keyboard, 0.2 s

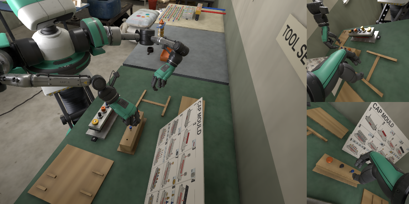R -81 577 471, 0 100 0, 95 0 -32, 24, tips 15 27 124, 24 66 125, 7 66 125, -10 40 66, -21 39 59. L 55 568 709, -1 100 1, 80 0 60, 31, tips 15 -24 125, 24 -70 126, 7 -70 126, -10 -40 66, -21 -39 60. Base. Camera 702, 3 70 72, 100 -4 0

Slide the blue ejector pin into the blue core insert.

R> d1 f3 s3 x1
